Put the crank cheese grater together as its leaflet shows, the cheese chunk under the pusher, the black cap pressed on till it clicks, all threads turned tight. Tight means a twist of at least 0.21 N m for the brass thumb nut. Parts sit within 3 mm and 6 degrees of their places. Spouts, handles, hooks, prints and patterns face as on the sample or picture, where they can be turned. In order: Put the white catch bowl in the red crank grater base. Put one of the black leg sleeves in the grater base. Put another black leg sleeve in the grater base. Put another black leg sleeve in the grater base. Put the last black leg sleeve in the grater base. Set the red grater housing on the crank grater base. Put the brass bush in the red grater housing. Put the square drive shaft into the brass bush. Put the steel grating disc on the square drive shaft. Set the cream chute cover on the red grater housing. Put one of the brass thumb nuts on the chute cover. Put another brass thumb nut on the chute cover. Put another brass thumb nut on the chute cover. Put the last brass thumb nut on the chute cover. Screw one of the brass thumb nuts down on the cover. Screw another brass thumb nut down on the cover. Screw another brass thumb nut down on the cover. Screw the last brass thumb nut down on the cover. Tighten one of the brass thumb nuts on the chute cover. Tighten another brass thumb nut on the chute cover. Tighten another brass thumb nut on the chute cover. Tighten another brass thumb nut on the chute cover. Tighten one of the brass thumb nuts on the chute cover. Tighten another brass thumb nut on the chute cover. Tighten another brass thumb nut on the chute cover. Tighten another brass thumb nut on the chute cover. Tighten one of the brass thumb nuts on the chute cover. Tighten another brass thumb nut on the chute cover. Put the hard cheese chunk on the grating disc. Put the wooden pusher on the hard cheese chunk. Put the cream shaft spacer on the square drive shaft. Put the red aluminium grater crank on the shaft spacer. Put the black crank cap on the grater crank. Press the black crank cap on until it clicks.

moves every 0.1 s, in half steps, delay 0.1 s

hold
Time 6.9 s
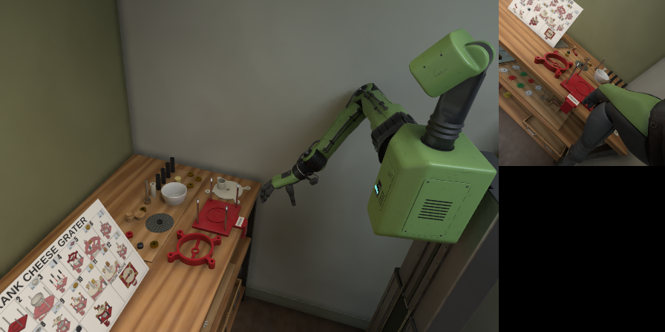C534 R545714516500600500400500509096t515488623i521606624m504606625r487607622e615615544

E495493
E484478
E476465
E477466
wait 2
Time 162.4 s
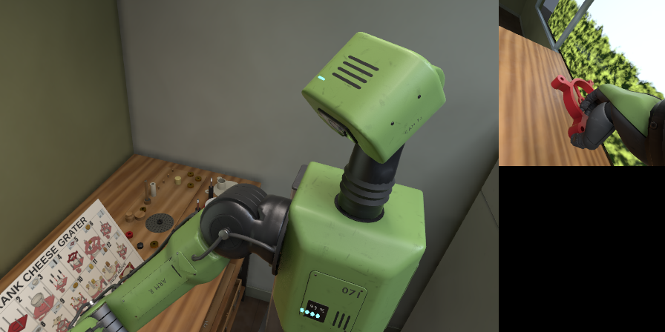C534 R409661285482598511409488459039t516520624i524573626m507573625r490543556e445658351

B500500461
B500500456
B500500450
B500500445
B500500440
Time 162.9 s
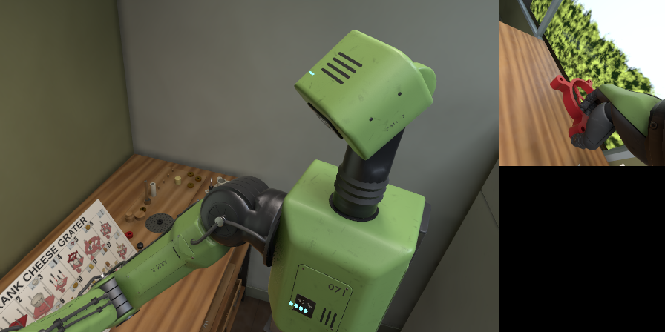C534 R398661308484598514404488474038t514520624i524573626m507573625r490543556e445658369

B500500436
R501496504 B500500431
B500500428
Rt505528492i498485496 B500500424
B500500421
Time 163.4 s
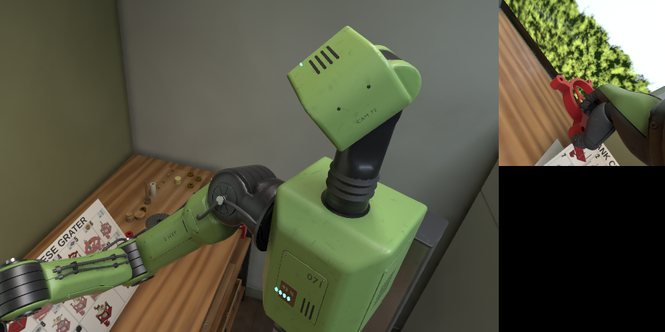C534 R390661347488598518401488499038t514520624i524573626m507573625r490543556e451658395

R502496502500502502500 B500500419
B500500417
B500500415
B500500414
B500500414
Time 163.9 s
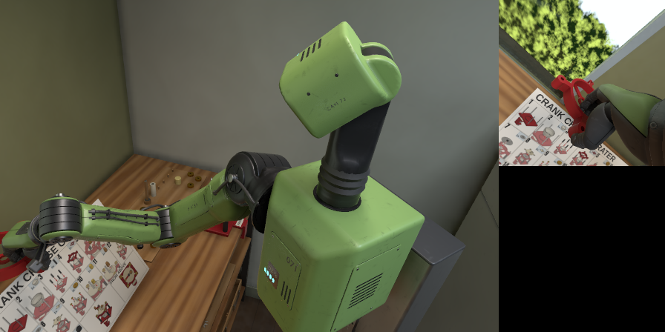C534 R394661396495598520405488530038t516520624i523573626m507573625r490543556e467658423

B500500413
B500500413
B500500414
B500500415
B500500417
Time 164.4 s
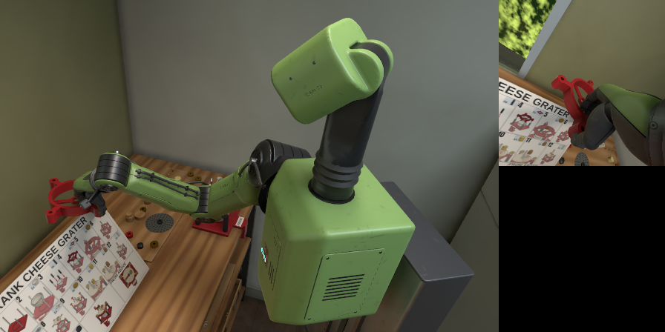C534 R414661442501598521420488559038t516520624i523573626m507573625r490543556e492658445

B500500420
B500500423
B500500426
B500500429
B500500433
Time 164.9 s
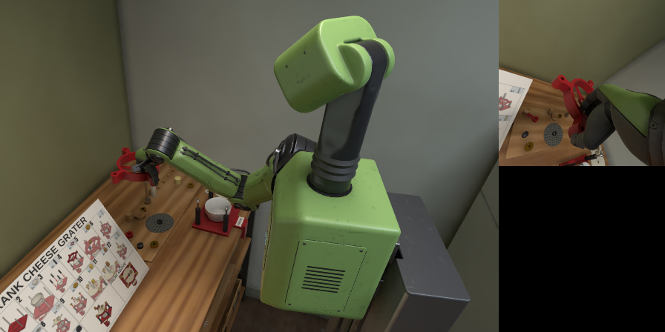C534 R444661477507598520440488579038t516520624i523573626m507573625r490543556e518658458

Rt502528492 B500500437
B500500442
B500500447
B500500452
R500496500 B500500458
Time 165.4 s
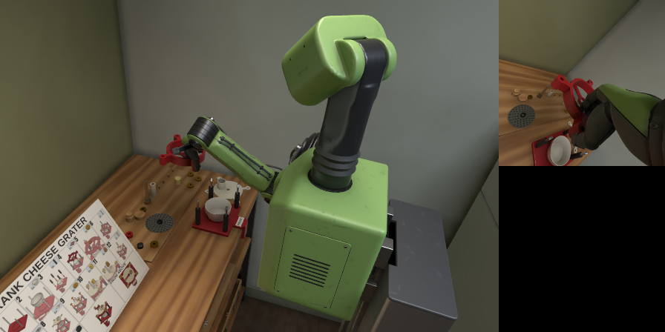C534 R472661497511598518459488590038t515520624i523573626m507573625r490543556e540658462

B500500464
B500500470
B500500475
R501496498 B500500482
R499496497502498501500 B500500488
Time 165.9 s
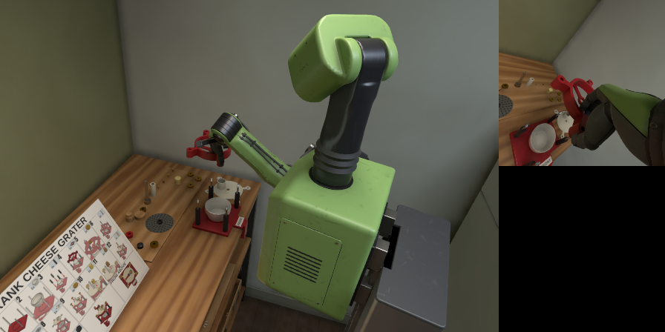C534 R489661505513598516470488595038t515520624i523573626m507573625r490543556e551658462

hold
hold
hold
R501500498 B500500500
R501510498e500512500
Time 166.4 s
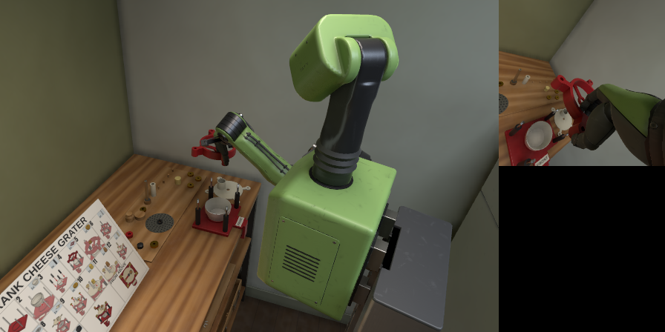C534 R491661506513598516470488595038t515520624i523573626m507573625r490543556e552658462

R503526499e499528502
R502540501e499542502
R500550500e504546499
R500554500e505548498
R503548499e504546499
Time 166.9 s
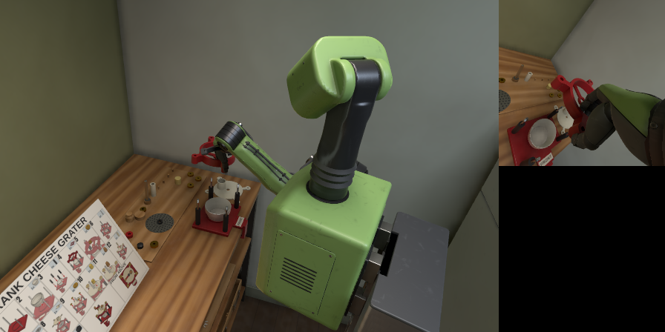C534 R491671506513598516470489595038t514520624i523573626m507573625r490543556e552669461

R503542499e502544501
R503540499e499542502
R503532499e497540503
R503518499e496528505
R500504500e499510504
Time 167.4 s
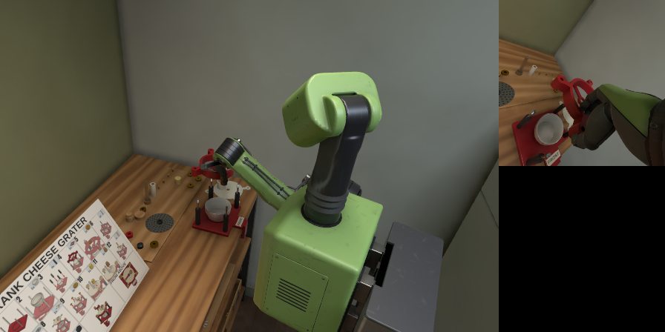C534 R491683506513598516470489595038t514520624i523573626m507573625r490543556e551680462

Rt504528492i499485496e502498501
hold
hold
hold
R505510498501498498500
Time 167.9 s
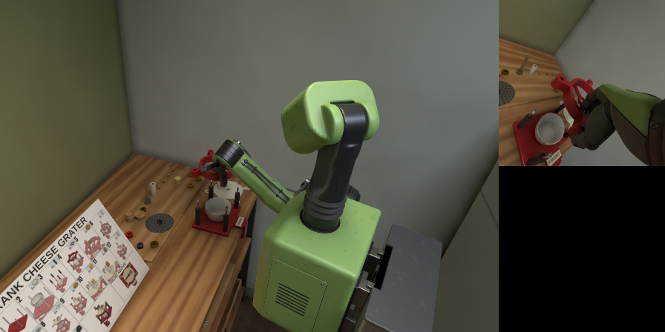C534 R491683506513598516470489595038t515520624i524573626m507573625r490543556e551680462

R511522493501496496500
R517536489500496494500
R519544488498496493500
R516550491498496495500
R510548495499496497500
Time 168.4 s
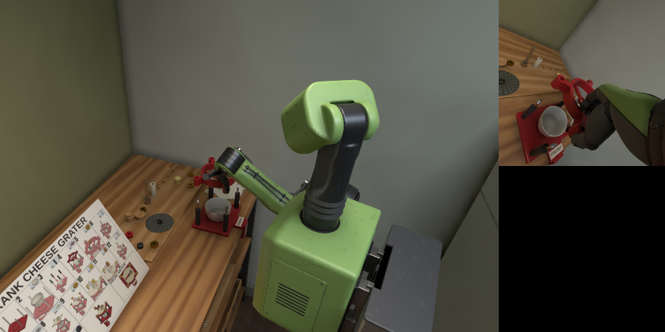C534 R494692504518597514467492594038t515520624i524573626m507573625r490543556e557684458

R505540498
R503528499
R503514499502500501500
hold
hold
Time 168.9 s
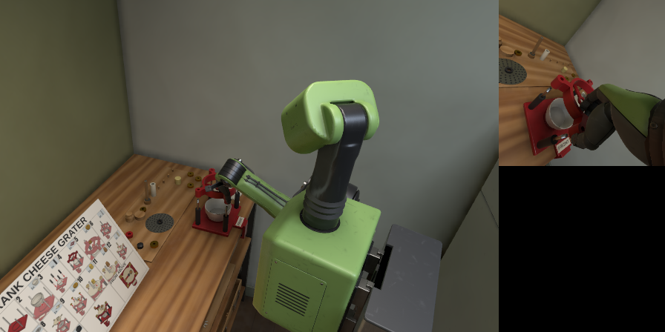C534 R495701503518597513465494594038t515520624i524573626m507573625r490543556e560685456

R502496501
hold
hold
R501482498504502501500
R499468496
R499464496506500502500
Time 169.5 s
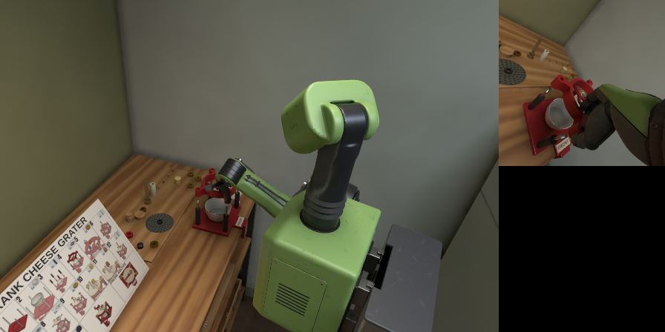C534 R495698503518598514466493594038t515520624i524573626m507573625r490543556e559685457

R500468494506500502500t505528492
R501480496
hold
hold
hold
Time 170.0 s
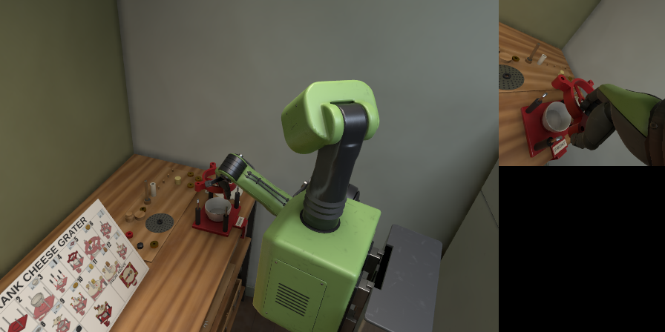C534 R495694502517597515466492594039t516520624i524573626m507573625r490543556e559684458

hold
R503496499503500499500
R503496499503498499500
R503496499503498499500
hold
R502496501t502527492
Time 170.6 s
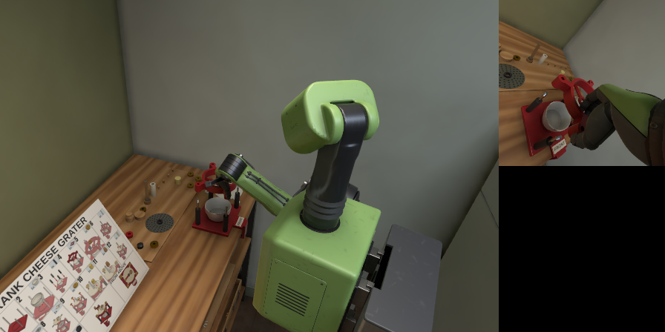C534 R495694502518597515465492593039t516520624i524573626m507573625r490543556e559684458

hold
hold
hold
hold
R501498498504498501500
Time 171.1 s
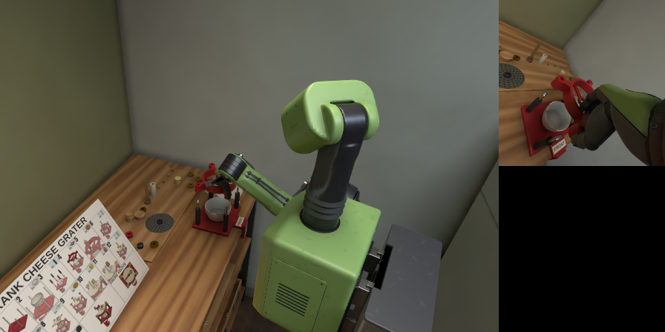C534 R495694502518597515465492593039t515520624i524573626m507573625r490543556e559684458

hold
hold
R502496501
hold
hold
hold
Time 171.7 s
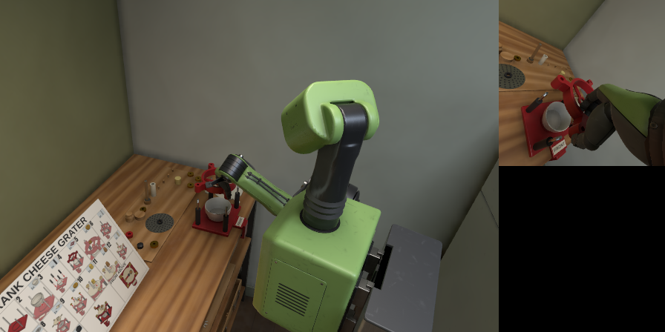C534 R495694502517597516464491593039t515520624i524573626m507573625r490543556e559684457

R503500499
R503514499e500516500
R503532499e499534502
R500542500e497544501
R499540502t505528493e497542501
R500532500e499534502
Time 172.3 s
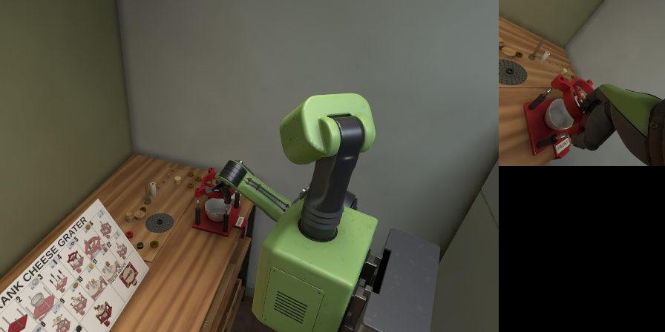C534 R495701502517597516464491593039t515520624i524573626m507573625r490543556e559690457

R503516499
hold
hold
hold
hold
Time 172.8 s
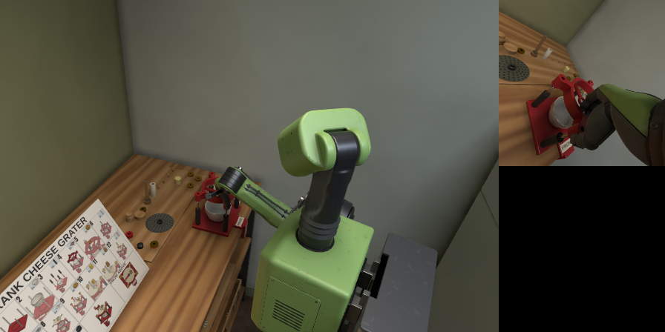C534 R495705502517597516464491593039t516519624i524573625m507573625r490543556e559695457

R502494501
R503484499t502528492e499486502
R501472498e499474502
R501470498e500470500
R502482501e502480501
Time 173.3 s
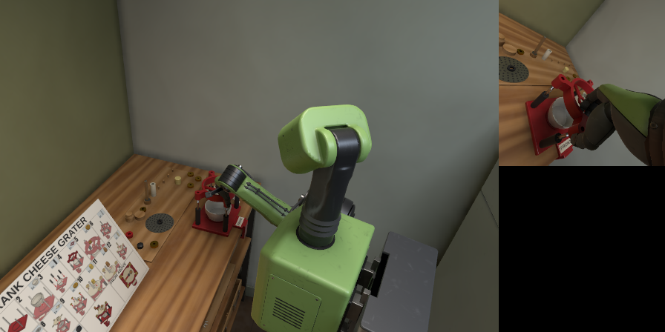C534 R495703502517597516464491593039t515519624i524573625m507573625r490543556e559693458

Re504492499
hold
hold
R502480501503500499500
R500464500503500497500
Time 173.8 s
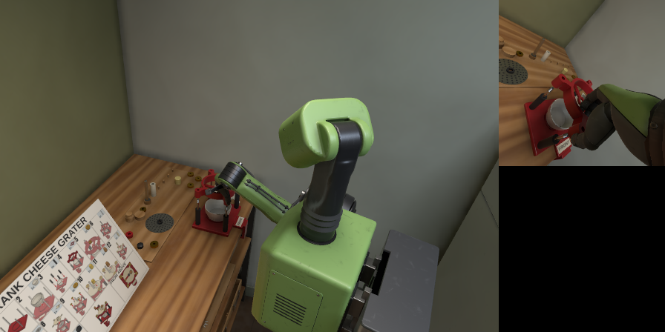C534 R495701502518597516464491593039t515520624i524573625m507573625r490543556e558691458

R500458500503500497500
R501464498503500497500
R503478499
hold
R502496501
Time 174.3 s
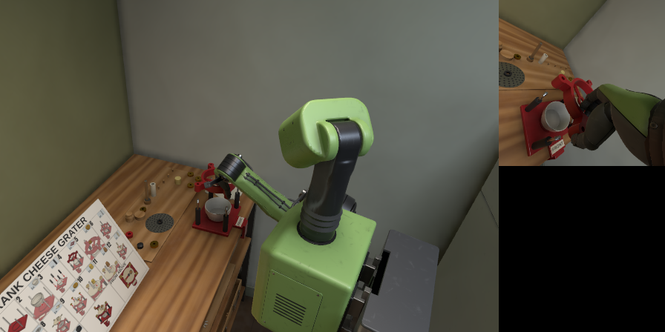C534 R495693502520597517463492593039t515520624i524573625m507573625r490543556e555689460

hold
hold
hold
R503498499502502501500
R503498499501504503500
R502498501
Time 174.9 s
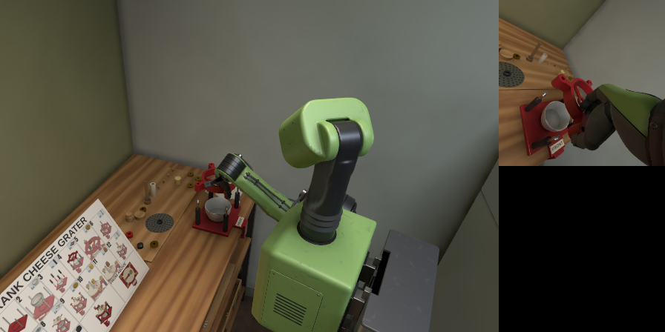C534 R495693502520597516465492593039t515520624i524573625m507573625r490543556e555689460

hold
hold
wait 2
R503502499
R503516499e504514499
R503532499e502534501
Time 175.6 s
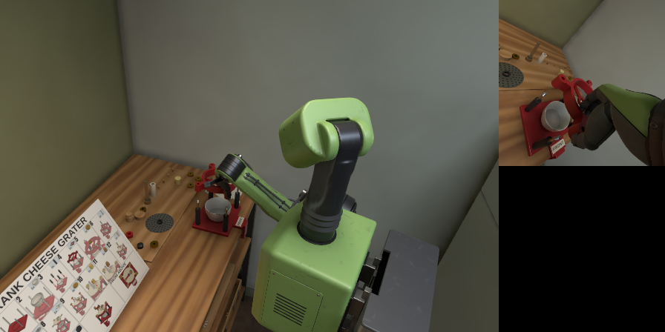C534 R495695502519597516465491593039t515520624i524573625m507573625r490543556e555690460

R500542500e500544500
R500542500e502544501
R500536500e501540503
R503522499t505528493m498485495e502526501
Re504508501
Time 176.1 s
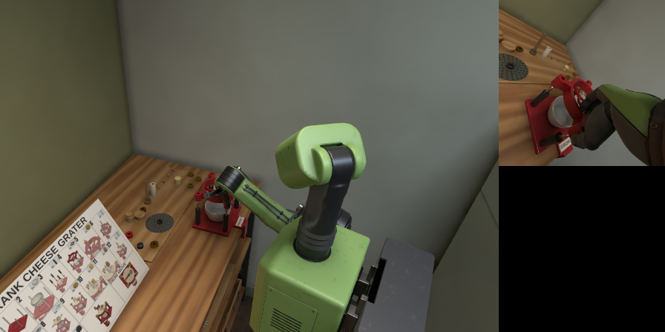C534 R495706502520597516465492593039t515520624i524573625m506573626r490543556e555701460

hold
hold
hold
hold
R502504501
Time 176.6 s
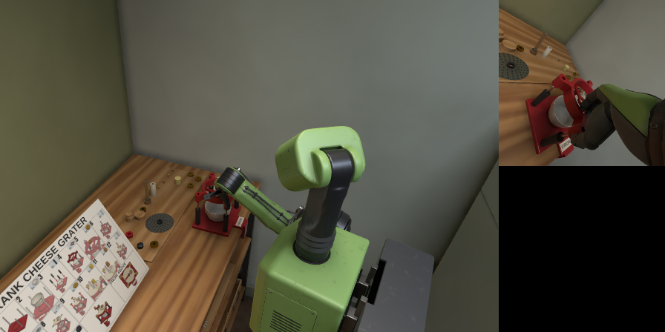C534 R495706502519597516465492593039t515520624i524573625m506573626r490543556e555701460

R502514501e502514501
R503518499e501522503
R502510501
R502500501
hold
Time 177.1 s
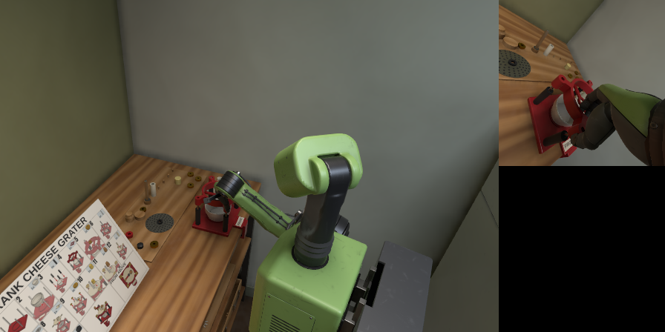C534 R494709502519597516465492593039t515519624i524573625m506573625r490543556e555704460

Rt503528492m500486495
hold
hold
R502504501e502506501
R502516501e502518501
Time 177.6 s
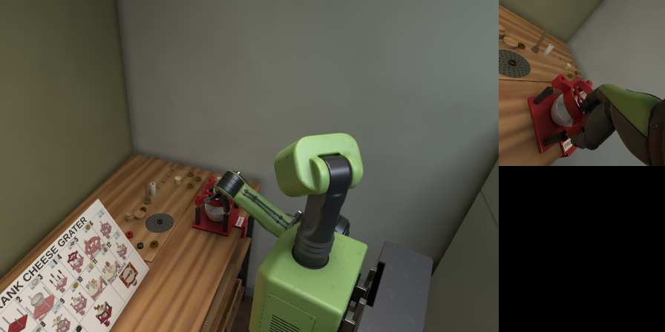C534 R495710502519597516465492593038t515520624i524573625m506573625r490543556e555705460

R502526501e502528501
R502526501e502528501
R502514501
hold
hold
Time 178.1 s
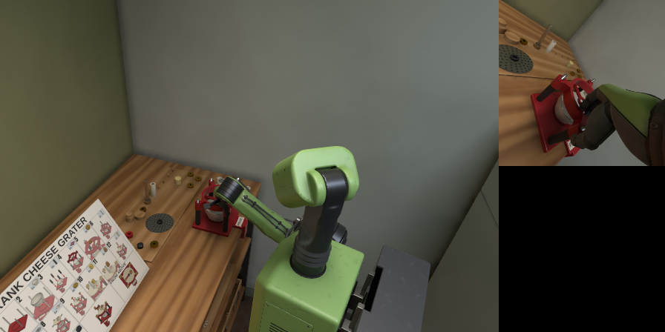C534 R495715502519597516465491593038t516519624i524573625m506573625r490543556e555710460

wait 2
R502502501500500500500t501517496i499491498m499492497
Rt500503500i500499500m500499500
Rt500499500i500501500m500501500
Rt500498500i500503500m500503500
Rt500497500i500504500m500504500
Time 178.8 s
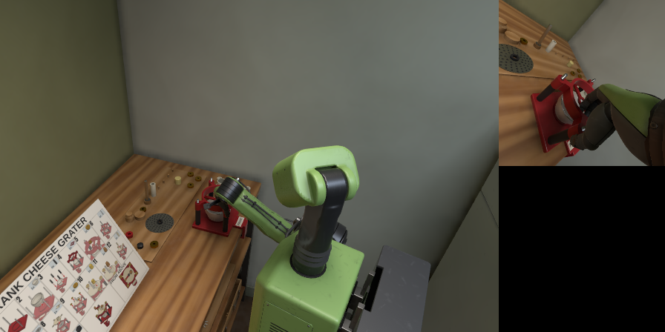C534 R495715502519597516465491593042t516517625i524574626m507574626r490543556e555710460

Rt500495500i500506500m500506500r500499502
Rt500494500i500506500m500506500r500499505
Rt499497500r500497506
Rr500498506
Rr500499505
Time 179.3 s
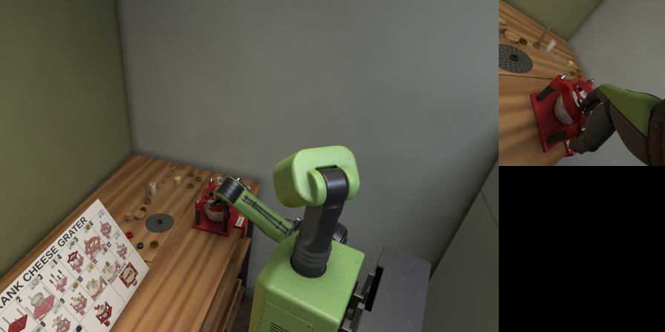C534 R495715502519597516465491593055t516511625i524581625m507582625r490541560e555710460

R501496498500502500500
R503486499r500500502
R504474501502502501500
R509466503508500501500r500500501
R516460510513498500500
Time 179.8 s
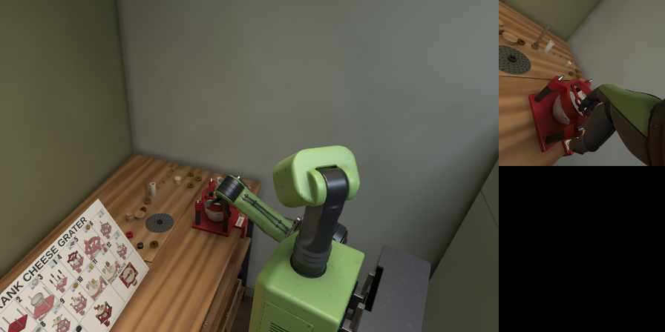C534 R495711502519597517466490594056t515511625i524582625m507582625r490540566e555708462

R521448524516502501500
R521440543518510504500
R517438561514520507500
R514436575511526510500
R519434579511528512500
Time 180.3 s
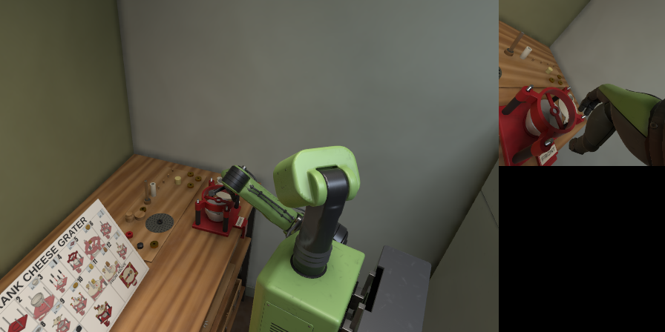C534 R500697513518594529476476594056t515511625i524582625m507582625r490540566e557698471

R525432574510528514500
R531432570508530513500
R536430567508530513500
R541430565510530514500
R544430562509530516500
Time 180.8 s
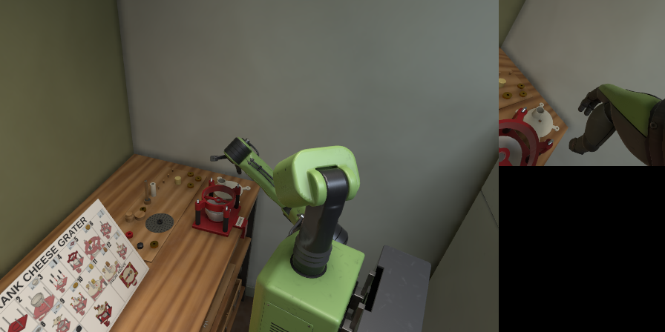C534 R507678533514594531505468595056t515511625i524582625m507582625r490540566e556685480

R549432555507528515500
R551436549507526515500
R548446540506524515500
R540456531504520512500
R531468521504514508500
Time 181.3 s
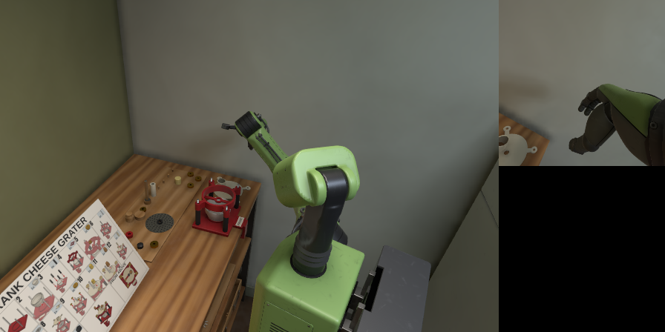C534 R519663546509594533531466589056t515511625i524582625m507582625r490540566e557675484

R523478514504510506500
hold
hold
hold
hold
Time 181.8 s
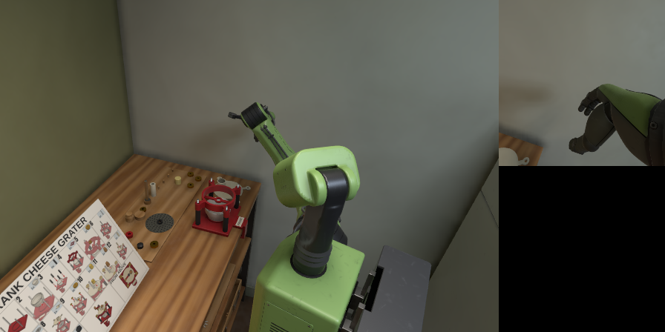C534 R523658549507593535539465585056t515511625i524582625m507582625r490540566e559672485

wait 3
R498502499
Rt500496501i498506501m499491496
Rt500488501i495514501m498477485
Rt500481499i493520499m499464463
Rt500482498i494515498m501473458
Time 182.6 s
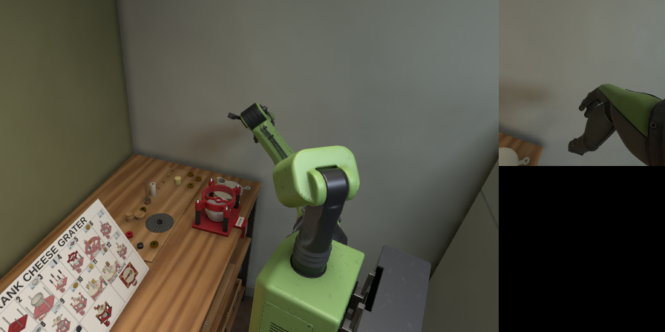C534 R523659549507593535539465585060t515503626i521593627m505564615r490540566e559672485

Rt500488497i496509497m501487471
Rm501497488
Rm500499494
Rt500499500
hold
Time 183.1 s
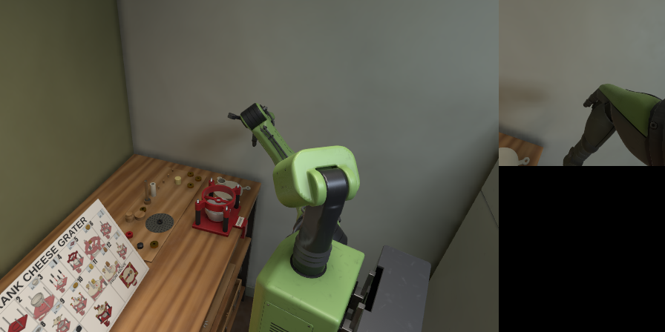C534 R523659549507593535539465585069t515488623i515602625m506543576r490540566e559672485

hold
hold
B500500505
B500500515
B500500528
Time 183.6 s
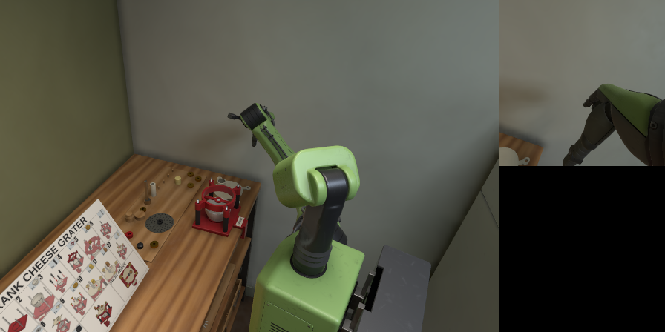C534 R523659549507593535539465585070t515488623i515601625m506543575r490540566e558672485

B500500539
R496500499 B500500548
R497500497 B500500557
B500500564
B500500570
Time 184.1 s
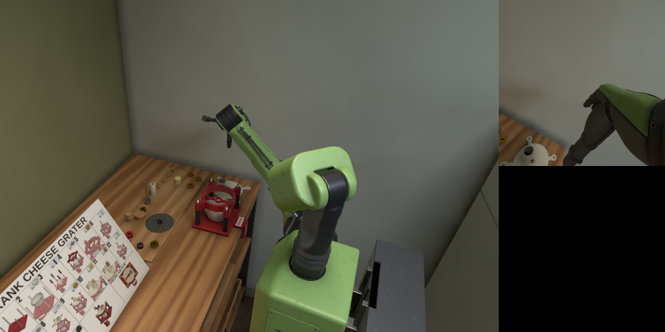C534 R490659542501593535523465591070t515488623i515601625m506543575r490540566e533672485

R498498499 B500500575
R498498499 B500500579
R498498499500500500500 B500500580
B500500580
B500500579
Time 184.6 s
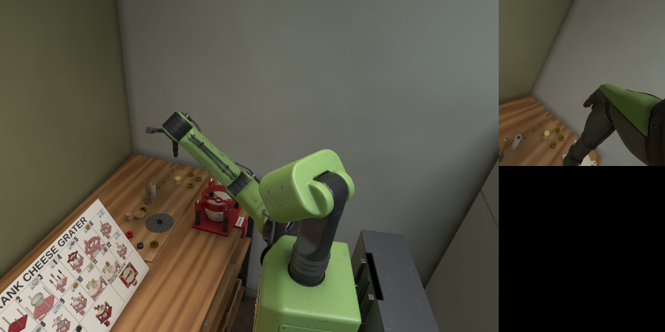C534 R440659518491594534496465594070t515488623i515601625m506543575r490540566e497672475

B500500575
B500500570
B500500564
B500500557
B500500548
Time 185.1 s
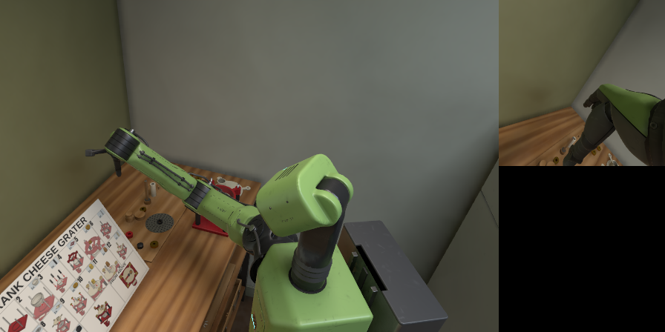C534 R405659487483594531474465590070t515488623i515601625m506543575r490540566e474672462

B500500538
R501500502 B500500527
B500500516
R502498504
hold
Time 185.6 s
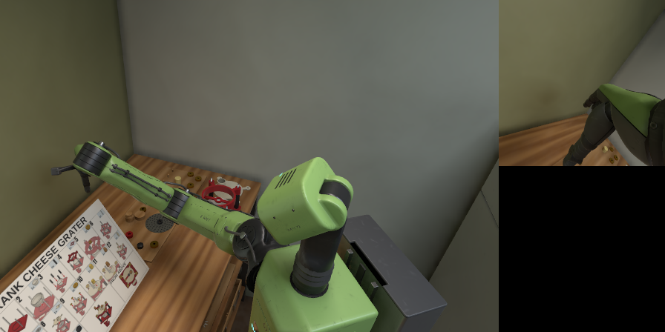C534 R390659467479593529462465586070t515488623i515601625m506543575r490540566e461672451

hold
hold
hold
R499506507496506502500t500505501i499495500
R498512516493512503500t500512501i499489500
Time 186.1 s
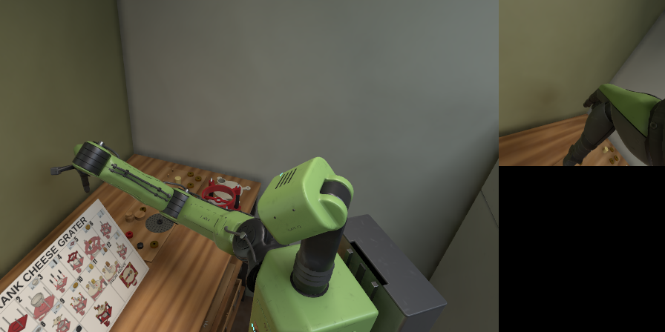C534 R390659468479594529463465586069t515488623i515601625m506543575r490540566e461672452

R496520526492516506500t500512501i500491500
R496526532490522507500t500513500i500495498
R498532540486528508500t500512500i500492499
R499534544485532511500t500513500i500489500
R502536545487532510500t500512500i500487500
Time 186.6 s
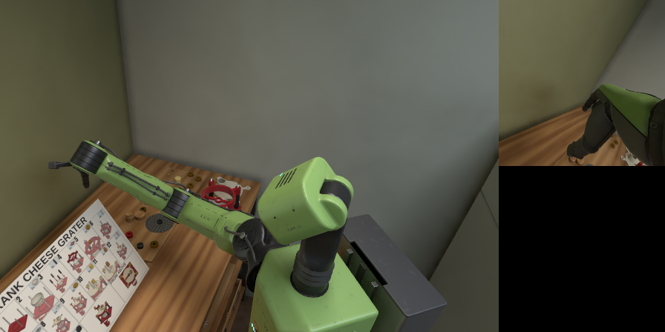C534 R389665476479595523483474595042t515507624i515586625m506543575r490540566e462671452

R504538546489532509500t500502500i500497500m500500499
R507538547489534509500t501511499i501489499m500500498r500500498
R509538546489534511500t500502500i500497500m500501500r500499500
R512538545491534510500t500503500r500500501
R515538546491534510500t500505499i500494499m500501500r500500501
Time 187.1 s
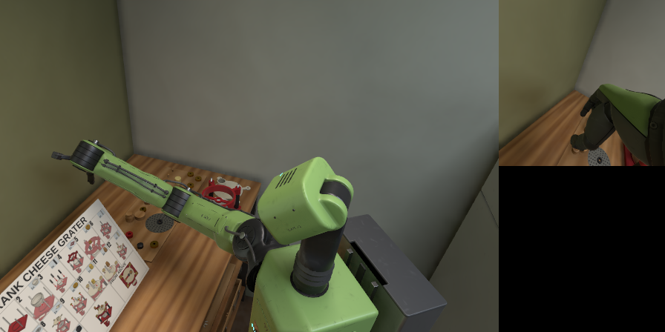C534 R390676489476595519515484598025t515519624i515573625m506543574r490540565e463671453

R518538547493536509500t500501500i500501500m500500501
R521538545495536509500t500499500
R525538544495536509500
R527538543497536508500
R529538542497536508500
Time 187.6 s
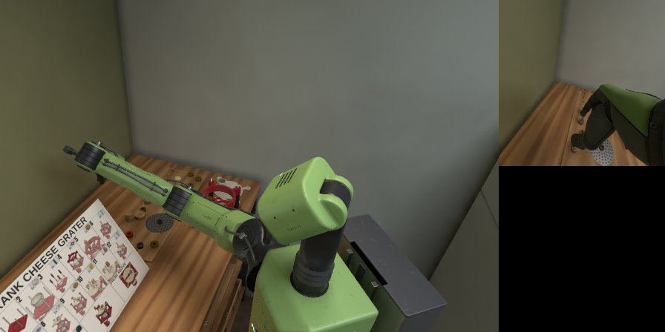C534 R395686501474594521548493588025t515519624i515575625m506544575r490540566e463670454

R531538543499536507500
R534536540501536508500
R536536539501536508500m500500499
R540536537501536506500
R541536535502536506500
